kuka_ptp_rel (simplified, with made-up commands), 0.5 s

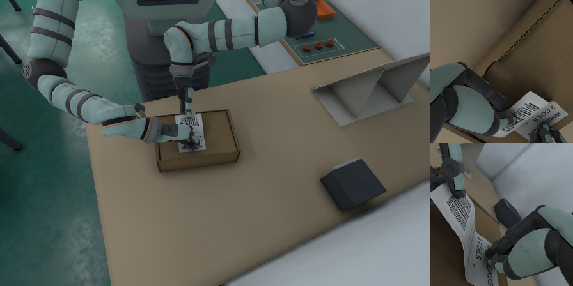R joints 49 35 -36 91 103 -58 -26, 526 -17 90, 11 42 -90, 22 88 43, 0, tips 12 35 103, 18 41 105, 3 41 105. L joints 95 30 -93 120 74 -97 -32, 444 -11 110, 95 -9 -31, 32 8 95, 0, tips 13 -34 104, 17 -40 105, 3 -42 104. Torso joints 228. Base. Camera 819 -87 628, -46 22 -86, 26 96 10

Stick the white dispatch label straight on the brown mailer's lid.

R: PTP_REL {A1 -0.08, A2 -0.15, A3 0.01, A4 -0.38, A5 0.13, A6 0.01, A7 -0.43}
R: SET_thumb({thumb_x 1.7, thumb_y 10.4, thumb_z -5.0})
R: SET_index({index_x -0.8, index_y -6.6, index_z -3.0})
R: SET_middle({middle_x 0.9, middle_y -4.1, middle_z -1.9})
L: PTP_REL {A1 -0.04, A2 0.02, A3 0.03, A4 -0.14, A5 -0.03, A6 0.14, A7 -0.21}
L: SET_thumb({thumb_x -0.8, thumb_y 6.0, thumb_z 3.6})
L: SET_index({index_x 0.1, index_y -3.5, index_z 3.0})
L: SET_middle({middle_x -0.3, middle_y -1.0, middle_z 0.8})
